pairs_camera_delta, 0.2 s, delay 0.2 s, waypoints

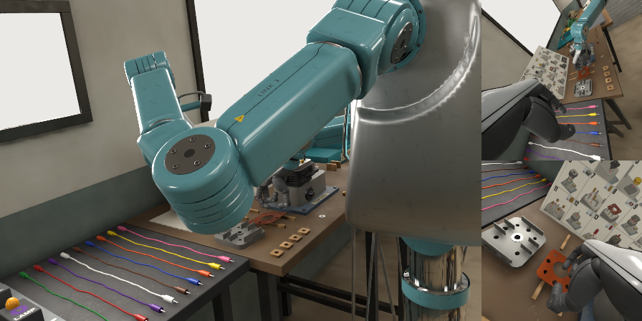R 97 142 1186, 14 99 1, -73 10 67, 19, tips 16 23 106, 17 70 108, 6 43 74. L -104 22 816, 10 96 26, -5 27 -96, 15, tips 15 -26 124, 16 -67 126, 7 -43 74. Base. Camera 498, -10 -96 -26

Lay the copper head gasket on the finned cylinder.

R: position x=+2 y=+11 z=+3 grip=+1 thumb thumb_x=+0 thumb_y=+0 thumb_z=+0 index index_x=+0 index_y=+1 index_z=+0 middle middle_x=+0 middle_y=+0 middle_z=+0 | L: position x=+0 y=+0 z=+0 grip=+1 thumb thumb_x=+0 thumb_y=+0 thumb_z=+0 index index_x=+0 index_y=+0 index_z=+0 middle middle_x=+0 middle_y=+0 middle_z=-1 | base forward=+0 left=+0 turn_left=+0.0
